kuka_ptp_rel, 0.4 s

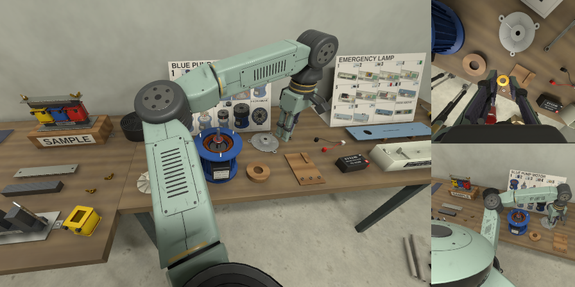R joints -38 108 78 94 72 100 72, 726 -103 146, 1 -1 -100, 75 -67 1, 24. Torso joints 599. Base. Camera 237 18 514, 71 16 -68, 22 -98 0

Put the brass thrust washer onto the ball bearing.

PTP_REL {A1 -14.03, A2 2.17, A3 -6.88, A4 4.41, A5 -4.28, A6 4.06, A7 -1.50}
GRIP(14.2)
